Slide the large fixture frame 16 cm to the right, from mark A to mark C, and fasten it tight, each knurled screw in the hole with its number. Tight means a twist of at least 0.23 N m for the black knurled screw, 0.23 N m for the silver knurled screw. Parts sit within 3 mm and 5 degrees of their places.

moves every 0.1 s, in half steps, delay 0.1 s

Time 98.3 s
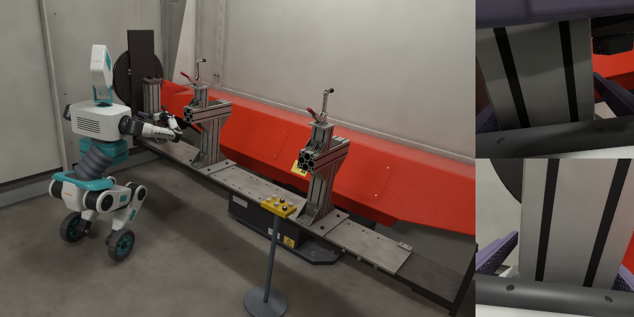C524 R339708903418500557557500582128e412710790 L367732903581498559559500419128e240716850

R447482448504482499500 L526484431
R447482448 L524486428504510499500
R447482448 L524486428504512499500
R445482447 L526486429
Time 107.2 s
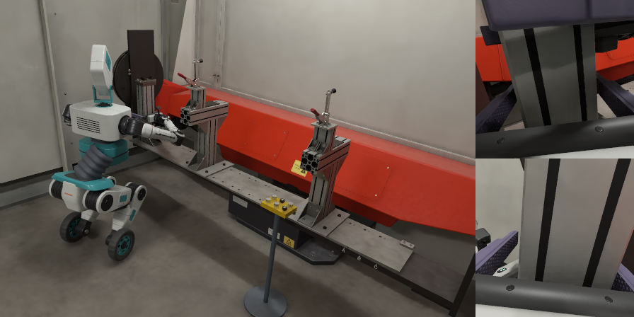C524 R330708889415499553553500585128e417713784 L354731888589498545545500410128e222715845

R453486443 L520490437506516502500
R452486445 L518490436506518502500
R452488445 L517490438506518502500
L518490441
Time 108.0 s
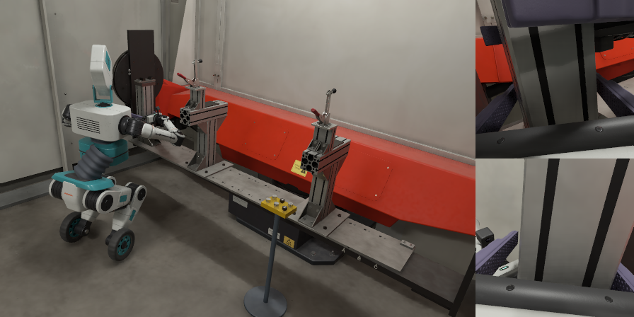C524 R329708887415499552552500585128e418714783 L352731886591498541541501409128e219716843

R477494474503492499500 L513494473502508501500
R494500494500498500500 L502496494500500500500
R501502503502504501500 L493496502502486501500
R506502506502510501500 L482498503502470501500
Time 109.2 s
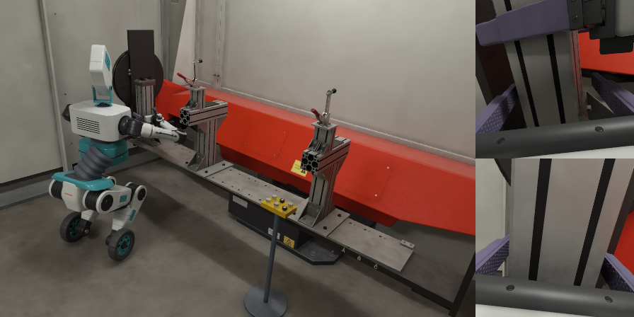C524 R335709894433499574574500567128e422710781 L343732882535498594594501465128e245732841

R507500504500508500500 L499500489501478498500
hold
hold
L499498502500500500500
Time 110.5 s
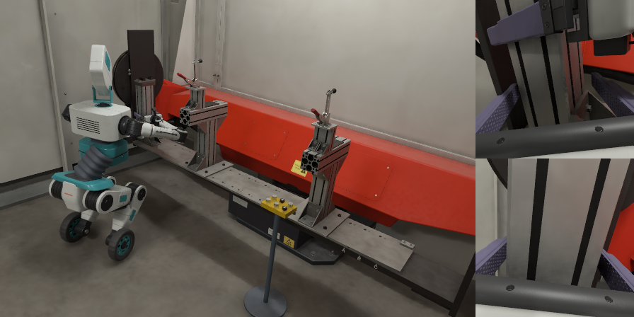C524 R336709894437500577577500563128e423707781 L343732880522498598598500478128e257737837

R528496517500508500500 L520500498498504499500
R536496519499510502500 L525498495500508500500
R547496525499512502500 L531496493500512500500
R556494530501514503500 L536496490500514500500
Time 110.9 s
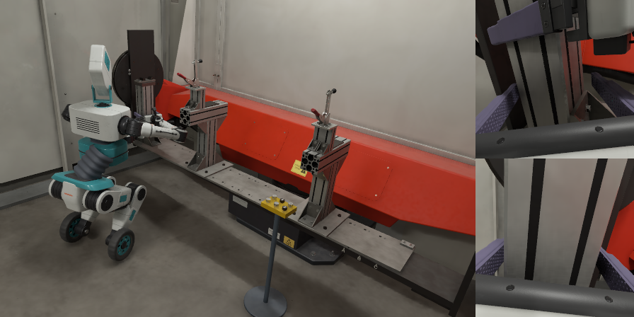C524 R337709895437500578578500563128e423707781 L343732880521498598598500479128e257737836

R563494532501516503500 L541496490500514500500
R567494535501518503500 L545496489500516500500
R570494536 L547496490
R572494537501518503500 L549496490
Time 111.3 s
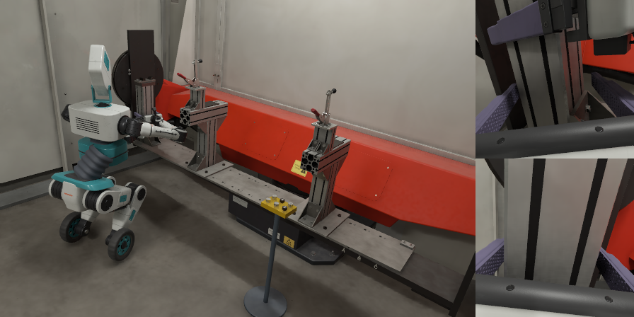C524 R337709895438500578578500562128e423707781 L343732881521499598598500479128e258737836

R574494538 L551496491
R574494540 L552496489502520501500
R575494540 L554496489
R577494541501518503500 L553494491
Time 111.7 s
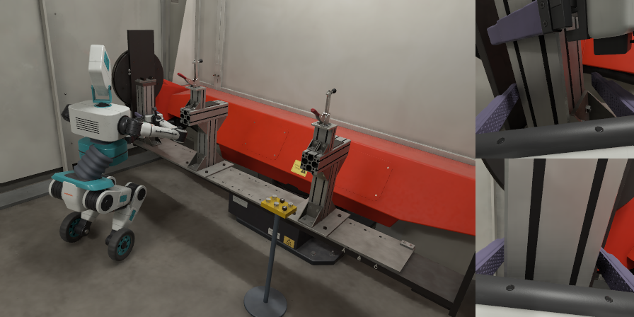C524 R338709896438500578578500562128e423707781 L344732882521498598598500479128e258737837

R579494541 L555494492
R579494541 L555494492500520500500
R581494544 L557494492
R581494544 L557494492
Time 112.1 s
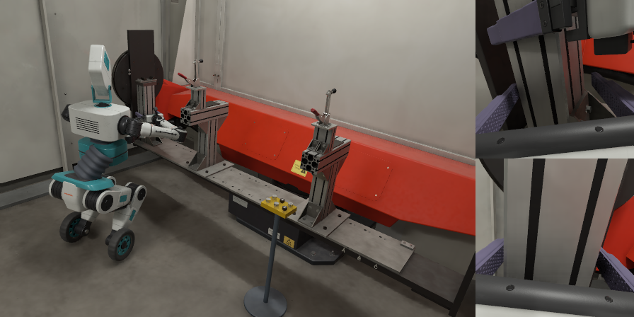C524 R339709897438501578578500562128e423708781 L345732883521499598598500479128e259737837

R583494544501520503500 L557494492
R583494543 L557494491502522501500
R583494544 L559494491
R583494544 L559494491500522500500
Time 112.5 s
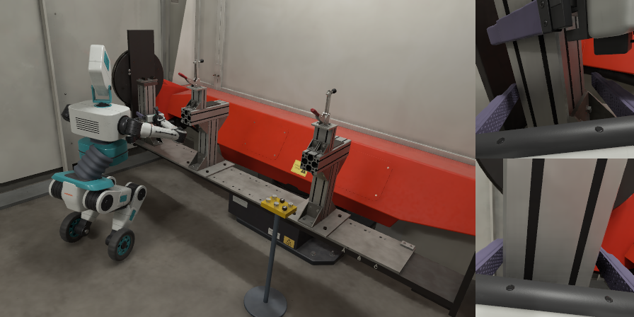C524 R340709898438500578578500562128e422708781 L347732884521498598598500479128e260736837

R583494543501522503500 L559494491
R583494543 L559494491500522500500
R583494543 L559494491
R583494543 L558494489
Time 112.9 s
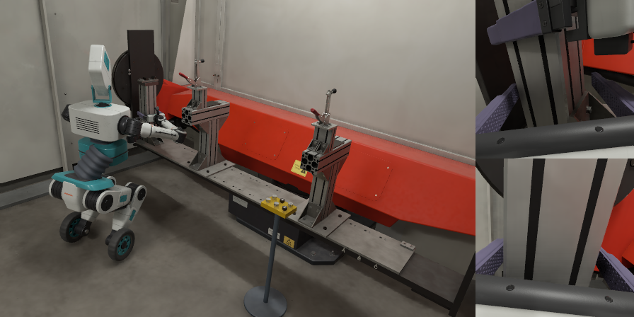C524 R341709900438500579579500562128e422709782 L348732886521498598598500479128e261736837

R585494543 L560494489500524500500
R585494543 L558494489
R583494543 L558494489
R584494541501522503500 L558494489
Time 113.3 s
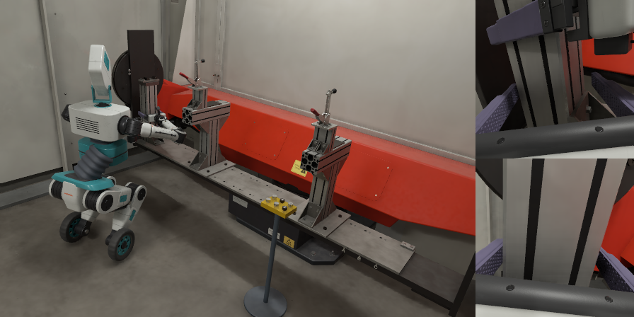C524 R343709901439500579579500561128e421709782 L349732887523499597597500477128e261736838

R582494540 L557494486
R582494540 L557494486
R582494540 L557494486
R580494538 L555494484
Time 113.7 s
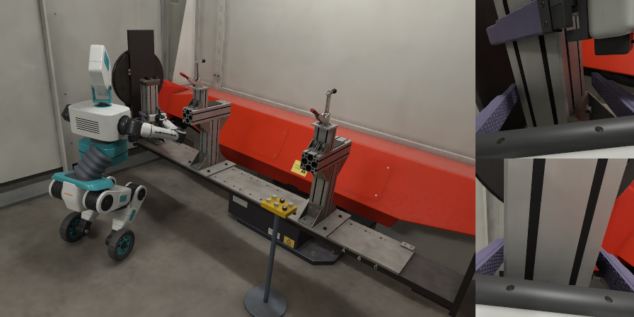C524 R344709902439501580580500561128e421709782 L351732888523499597597500477128e262735838

R580494538 L555494484
R580494538 L553494483500522500500
R580494538 L553494483
R579494537 L553494483
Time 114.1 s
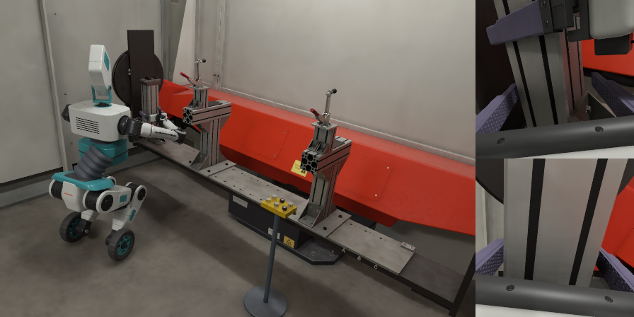C524 R345709903440501580580500560128e421710782 L351732889525499597597500475128e262735838

R580494538 L553494483
R580494538 L555494484
R582494538 L557494484
R584494539501522503500 L557494484
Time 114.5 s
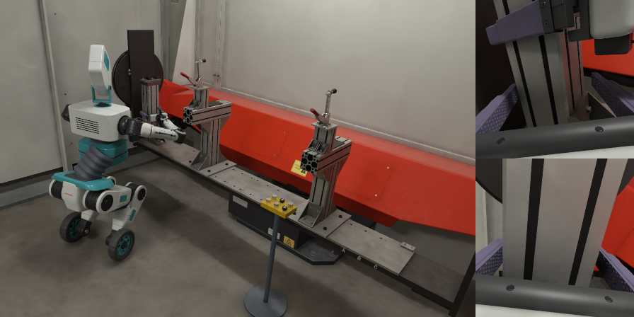C524 R345709903439501579579500561128e420710783 L352732889524499597597500476128e262735838

R584494539 L557494484
R582494538 L556494482
R582494538 L556494482
R580494538 L554494481
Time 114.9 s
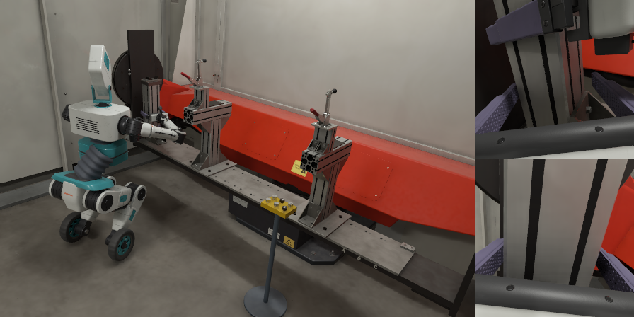C524 R347709904440501580580500560128e421710783 L353732891525499597597500475128e263734839

R581494536 L554494481
R581494536 L554494481502520501500
R581494536 L554494481
R582494538503520503500 L556494482
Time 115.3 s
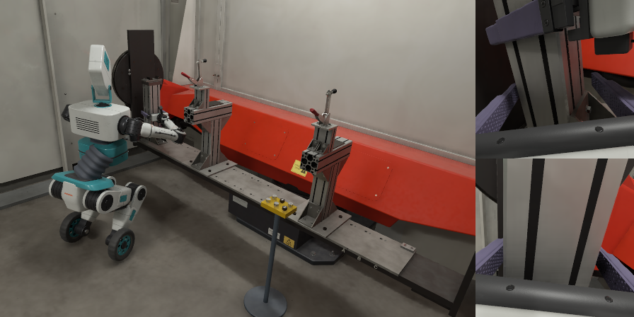C524 R347709905440501580580500560128e420710783 L354732891526499597597500474128e263734839

L556494482
R582494538 L556494482
R584496539501522504500 L558494482
R588496540 L560494483
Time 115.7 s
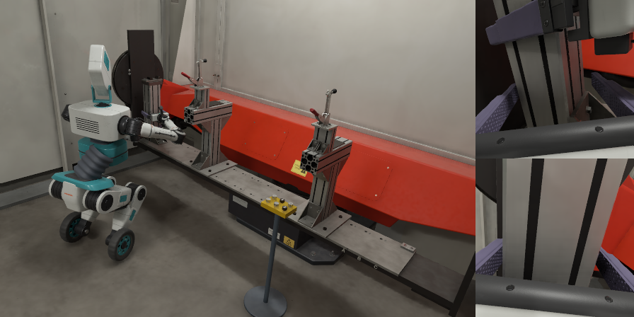C524 R348709905440500580580500560128e420711783 L354732892524499597597500476128e264734839

R589494542 L562494484e508486509
R588494542501522503500 L562494484
R588494540 L560494483500522500500
R586496539 L558494480
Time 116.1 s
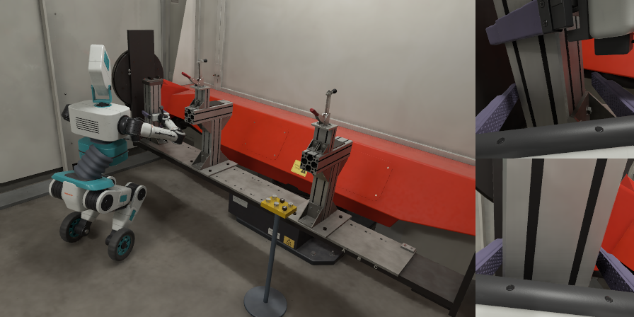C524 R349709906440500580580500560128e419711783 L355732893524498597597500476128e265733839

R586494539 L558494480500522500500
R585494537 L558494480
R585496537 L557494480
R585494537501522503500 L557494480
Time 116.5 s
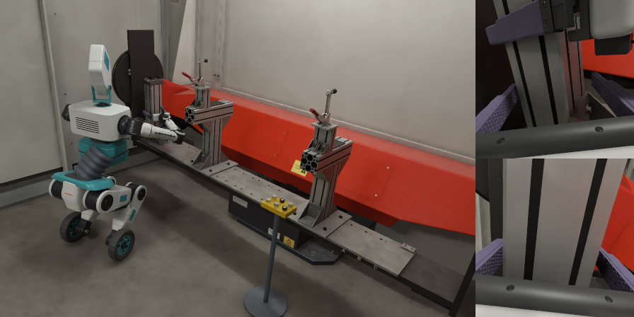C524 R350709907441500581581500559128e419711784 L356732894526499597597500474128e265733840

R585496537 L558494480
R585496537 L558494480
R585496537 L558494480502520501500
R585496537 L558494480
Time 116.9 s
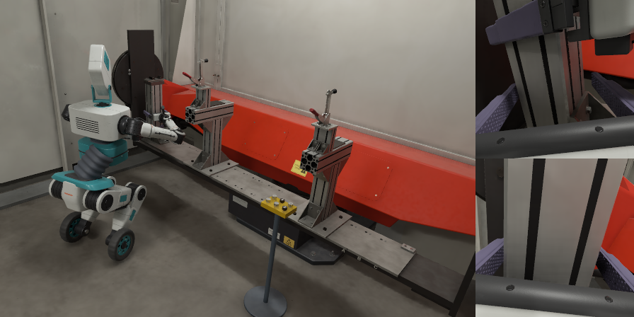C524 R351709908441501581581500559128e419711784 L357732895526499596596500474128e266732840

R587496537 L558494480
R587496537 L558494480
R587496537 L558494480500520500500
R587496537501522503500 L559494479
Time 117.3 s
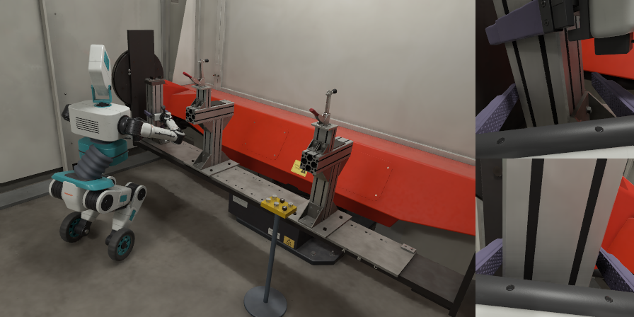C524 R352709909441501581581500559128e418711784 L359732896527499596596500473128e266732840

R589496536 L559494479
R587496535 L559494479
R587496535 L559494479
hold
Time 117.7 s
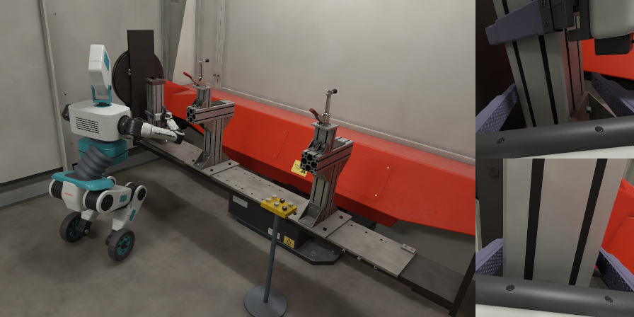C524 R353709910442501581581500558128e418711785 L360732897527499596596500473128e267732840

hold
hold
hold
R571496526 L546494474
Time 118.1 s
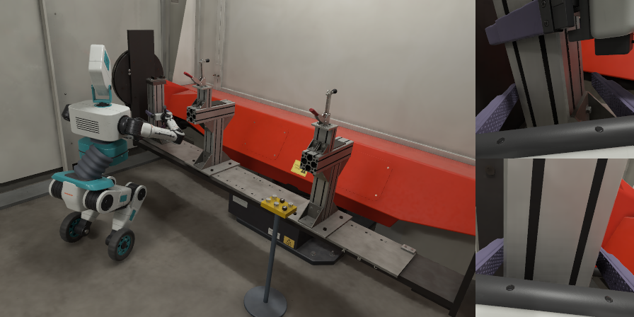C524 R354709911443501582582500557128e418711785 L360732897528499596596500472128e267731840

R539498516501510503500 L526496485500508500500
R507498504500500500500 L506498500500502500500
R496500499500494500500 L502498507500512500500
R493500496500490500500 L506498514500528500500
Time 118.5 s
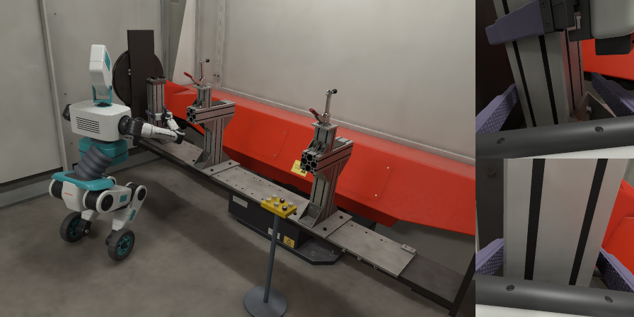C524 R354708911442501581581500558128e418711785 L360732898528499596596500472128e267731840

R483500493500486500500e491504508 L512500521500540500500
R476498490502480501500e488502513 L516500522500546500500
R478498489500478500500e485502514 L522500517500550500500
R481498488500480500500e485500514 L527500515501552498500
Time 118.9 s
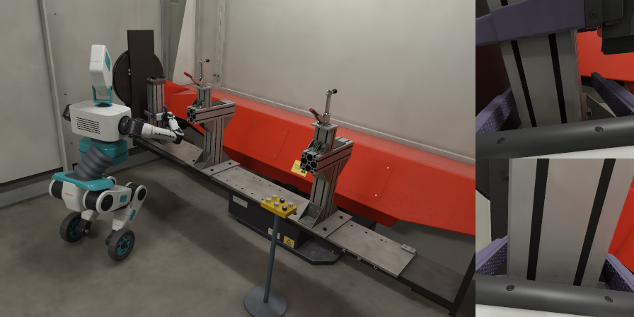C524 R350709909432500573573500568128e416711787 L363732902555499583583500445128e253727846

R482502484499480502500 L529500509501552498500
R488500484499480502500 L529500503500548500500
R492500485500484500500 L528500498500542500500
R493498487500488500500 L521502498502532501500
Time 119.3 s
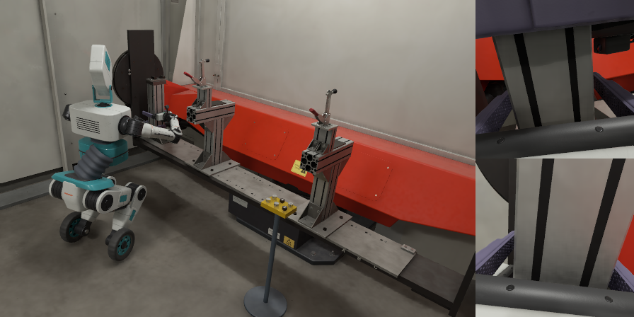C524 R347708906421500562562500579128e412711790 L369731903582498557557499418128e242720848

R496500492500492500500 L511506499499518502500
hold
hold
hold
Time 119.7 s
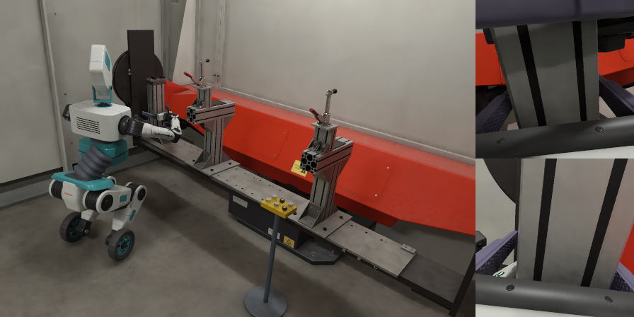C524 R346708904418500558558500582128e411711791 L371732903588498548548499412128e242722847

hold
R490496493503498499500 L506496487502500501500
R479494485503496499500 L512494474504502501500
R475492480504494499500 L516492469504504499500
R468488475504490499500 L521488460504508499500
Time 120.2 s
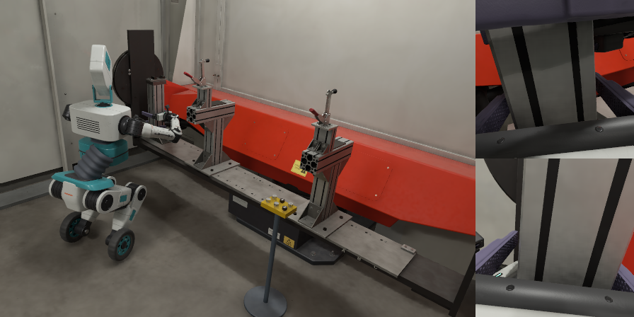C524 R346708904419500558558500581128e412711791 L372732903588498548548500412128e242721848

R463484472504488499500 L523486453
R458484468 L527484448506510500500
R454482465507486498500 L528484444
R453482462 L527482439
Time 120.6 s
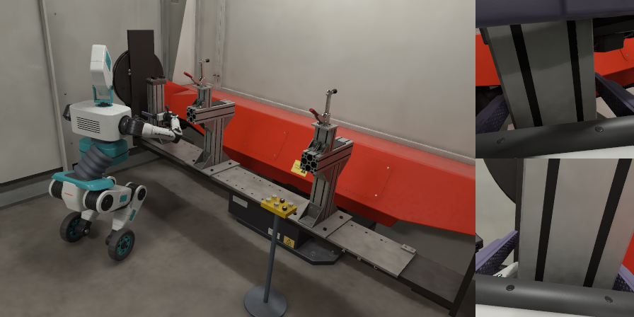C524 R346708904419500559559500581128e413711790 L372732903587498549549500413128e241722848

R452482460 L526482437
R450482459 L525482434
R448482457 L523484434
R448482457 L523484434506514502500
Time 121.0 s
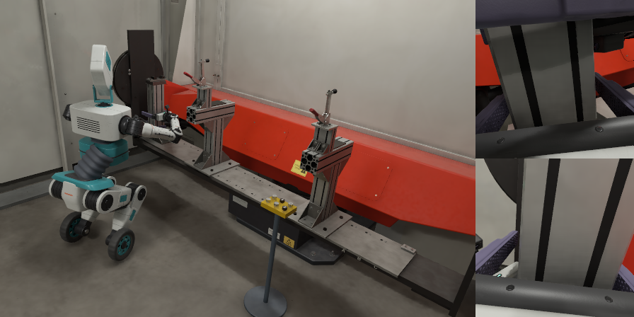C524 R345708904419500558558500581128e413711790 L371732902587498549549500413128e241721848

R447482454 L521484431
R448482452 L523484432
R448482452507482498500 L523484432
R446482450 L521486431
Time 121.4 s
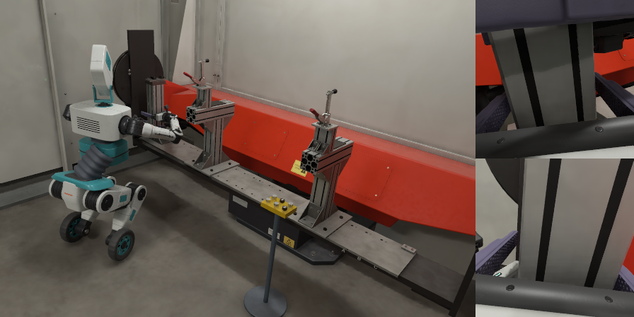C524 R344708903419500559559500581128e413711789 L370731901588498548548500412128e239721848

R446482450 L521486431
R446482450 L524486430506512500500
R446482450 L524486430
R445482449 L524486430
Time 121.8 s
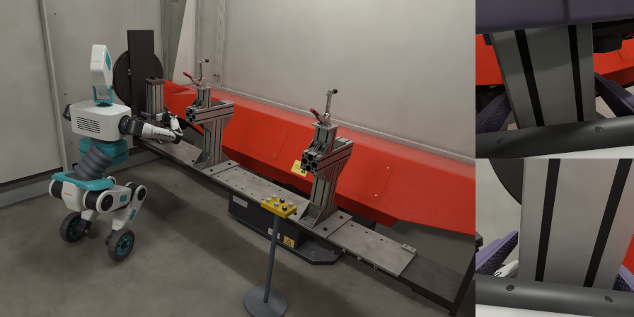C524 R344708902418500558558500582128e414712789 L369731900587498548548500413128e238720848

R445482447 L524486430
R445484447 L524488430
R445484447 L524488430
R445484447506482500500 L524488430506516500500
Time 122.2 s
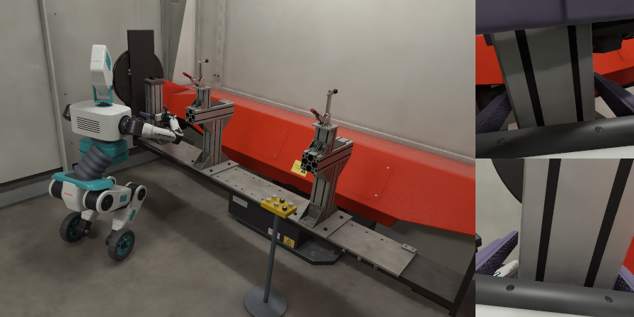C524 R343708901418500558558500582128e414712788 L368731898587498549549500413128e237720847

R446484445 L524488430
R446484445 L524488430
R446484445 L526488431506514502500
R445484447 L525488432
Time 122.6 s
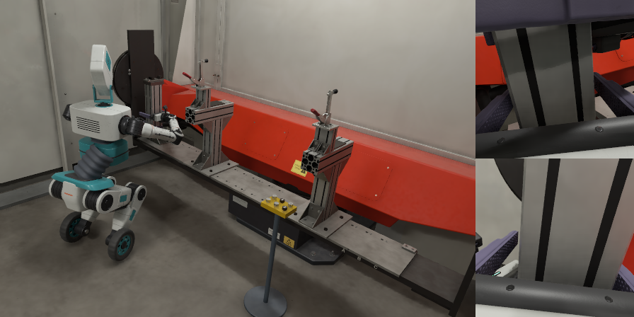C524 R342708899418500557557500582128e415712787 L366731897587498548548500412128e235721847

R447484448 L525488432
R446484445 L525488432
R446484445 L526488431
R446484445 L526488431
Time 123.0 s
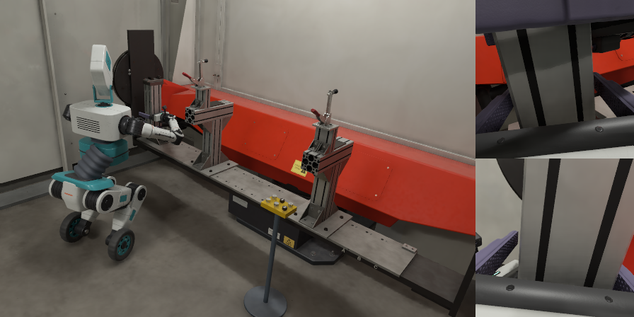C524 R341708898418500557557500582128e415713786 L366731896587498549549500413128e234720847

R446484445 L526488431
R446484445507482498500 L526488431
R448484446 L527488433506518502500
R447484448 L527488433
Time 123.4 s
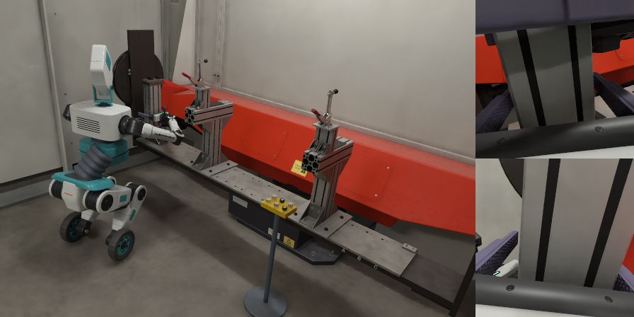C524 R340708897417500556556500583128e416713786 L365731895587498549549500413128e233720846

R447484448 L527488433
R447484448 L529488434
R449484449 L528488436
R449484449 L528488436
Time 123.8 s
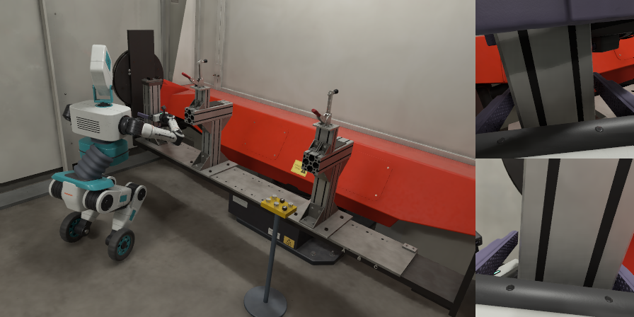C524 R339708896417500556556500583128e416713785 L364731894587498549549501413128e232719846

R449486449 L528488436
R449486449 L528488436
L528488436
R449486449 L528488436
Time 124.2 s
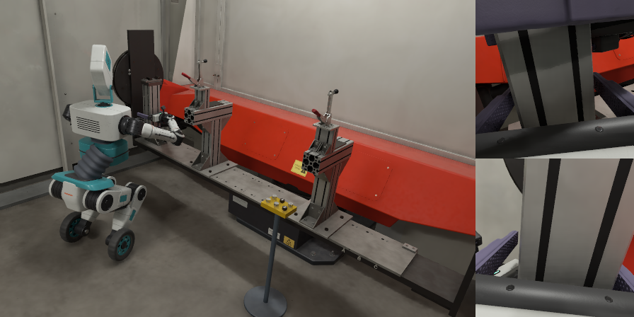C524 R339708895417500556556500583128e417713785 L363731893587498549549501413128e231719846

R449486449 L528488436
R450486447 L528488436
R450486447 L528488436
R500492494502500501500 L499492496502500501500
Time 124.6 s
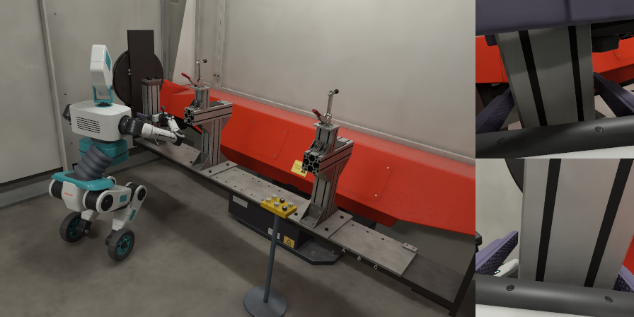C524 R338708895417500556556500583128e417713785 L362731892587498549549501413128e230719846

hold
hold
hold
R495500494 L500498494
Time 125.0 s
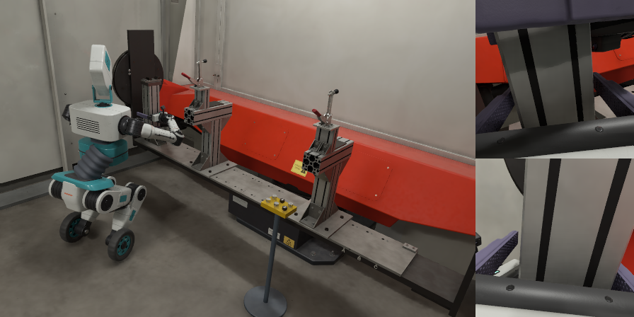C524 R339707894418499557557500582128e416713784 L362731892587498549549501413128e231719846

hold
R497498495 L504498495
R497500495 L506498495501502498500
R497504497501496498500 L510500501501506498500
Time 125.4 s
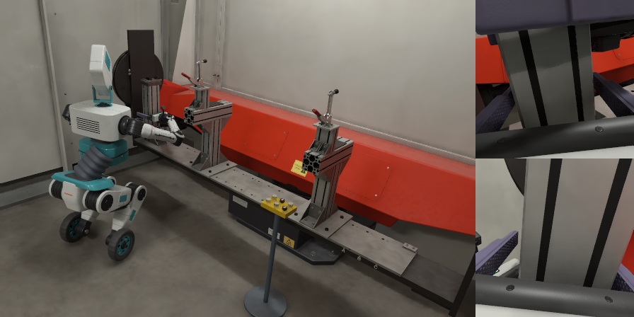C524 R339707894418499557557499582128e417714784 L362731892587498549549501413128e230719846

R496508499499496497500 L513506504500510500500
L511508504498508499500
hold
hold
